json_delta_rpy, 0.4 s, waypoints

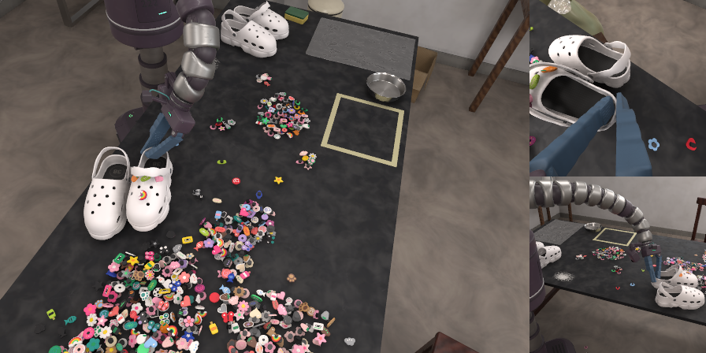R 700 -214 831, -1 -57 -82, -100 -5 4, 8. Camera 1534 -354 1733, -53 35 -77, 46 88 9

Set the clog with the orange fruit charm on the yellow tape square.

{"arm": {"position": {"x": 1.4, "y": 9.0, "z": 23.3}, "rotation": {"roll": -0.2, "pitch": 0.0, "yaw": -0.4}, "grip": 0.00}}
